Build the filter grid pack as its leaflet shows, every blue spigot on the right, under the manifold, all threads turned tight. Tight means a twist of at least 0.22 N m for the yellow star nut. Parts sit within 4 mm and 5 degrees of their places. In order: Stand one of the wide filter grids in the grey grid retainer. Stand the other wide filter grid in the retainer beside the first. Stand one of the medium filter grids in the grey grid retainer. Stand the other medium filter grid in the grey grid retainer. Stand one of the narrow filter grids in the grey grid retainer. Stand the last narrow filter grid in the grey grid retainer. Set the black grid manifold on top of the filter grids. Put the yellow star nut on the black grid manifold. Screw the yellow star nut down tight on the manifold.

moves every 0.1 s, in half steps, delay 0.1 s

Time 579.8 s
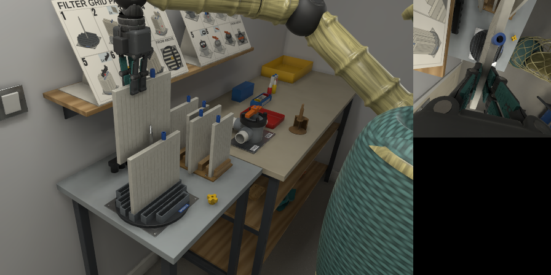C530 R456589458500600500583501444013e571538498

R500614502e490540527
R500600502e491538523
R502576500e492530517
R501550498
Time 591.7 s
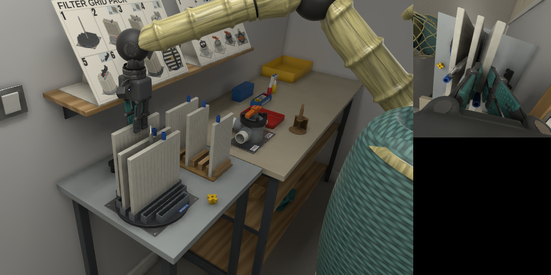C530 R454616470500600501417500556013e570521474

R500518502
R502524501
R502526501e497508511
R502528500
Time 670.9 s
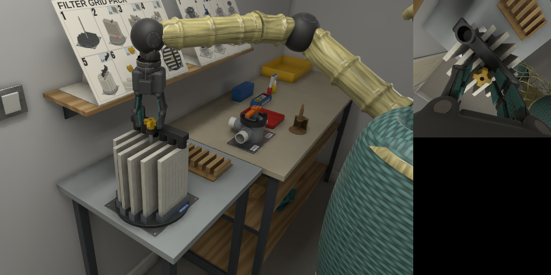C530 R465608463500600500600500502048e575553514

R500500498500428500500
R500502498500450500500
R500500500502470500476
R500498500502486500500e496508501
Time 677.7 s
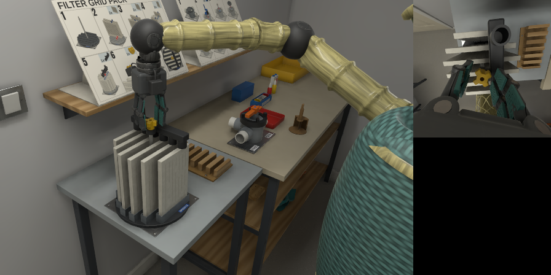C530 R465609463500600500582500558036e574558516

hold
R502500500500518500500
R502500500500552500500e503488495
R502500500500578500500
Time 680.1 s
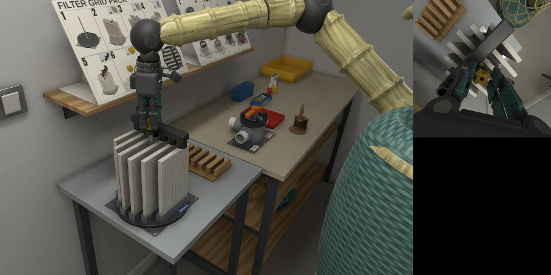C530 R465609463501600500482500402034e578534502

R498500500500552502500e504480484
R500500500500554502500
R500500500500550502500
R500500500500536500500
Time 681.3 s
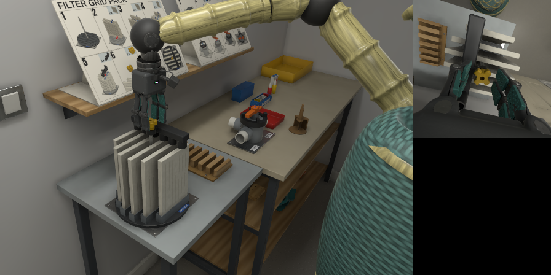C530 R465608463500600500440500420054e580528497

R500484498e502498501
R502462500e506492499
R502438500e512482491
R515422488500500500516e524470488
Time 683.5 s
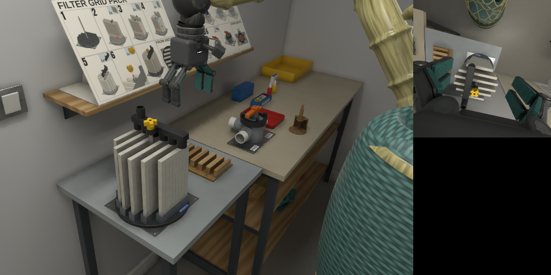C530 R492582445500600500439500421112e602509494

hold
hold
hold
hold
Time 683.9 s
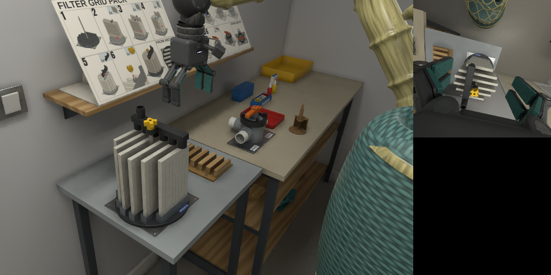C530 R492582445500600500439500421112e602509494

hold
hold
hold
hold
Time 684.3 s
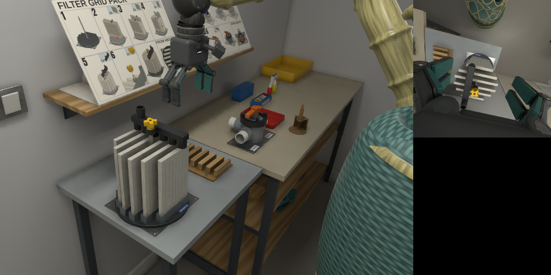C530 R492582445500600500439500421112e602509494

done
